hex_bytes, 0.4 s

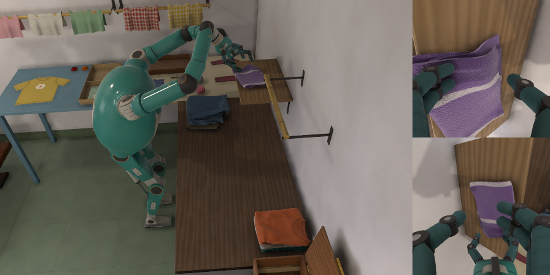R 121 881 1561, 64 76 4, -76 65 -6, 40, tips 0 -29 145, 12 28 146, -12 28 147. L 174 997 1710, 61 79 3, 79 -61 5, 70, tips 0 44 145, 12 -43 146, -12 -43 146. Base. Camera 2170, -3 67 74, 100 5 0

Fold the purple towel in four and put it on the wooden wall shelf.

800800800800800800ADB8008008008008008008008008007E87B07C180080080068C80080080080080080080080180E800800800
